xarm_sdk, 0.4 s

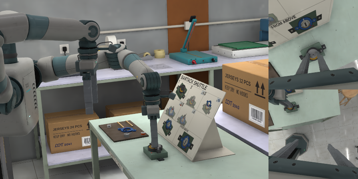R 440 -350 289, 0 0 -100, 0 -100 0, 128. L 652 -113 52, 2 -5 -100, 6 -100 6, 31. Base. Camera 656 -1824 694, -4 97 -23, 100 3 -5
right.set_servo_cartesian([439.8, -349.8, 288.9, -179.8, 0.1, 0.0])
right.set_gripper_position(850)
left.set_servo_cartesian([652.5, -113.4, 51.8, 176.8, -1.1, 3.4])
left.set_gripper_position(204)
base.move(0.0, 0.0, 0.0)

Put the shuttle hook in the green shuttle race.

right.set_servo_cartesian([439.9, -349.7, 288.9, -179.8, 0.1, 0.0])
left.set_servo_cartesian([652.4, -113.9, 49.0, 176.8, -1.2, 3.4])
left.set_gripper_position(0)
